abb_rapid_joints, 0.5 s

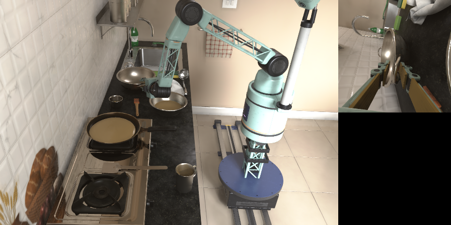R joints -15 56 113 -96 69 79, 836 -104 99, 40 -86 -33, -13 30 -94, 32. Torso joints 153. Base. Camera 661 1779 1083, 0 -84 -54, -100 -2 4
MoveAbsJ [-15.4,56.3,113.1,-95.9,69.4,79.3], vmax, fine, tool0;
g_MoveTo 32.0;
Set_torso [153.1];
Set_base [0.0,0.0,0.0];

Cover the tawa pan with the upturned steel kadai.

MoveAbsJ [-15.5,56.3,113.1,-95.7,69.4,79.2], vmax, fine, tool0;
g_MoveTo 0.0;
Set_base [0.1,0.0,0.0];
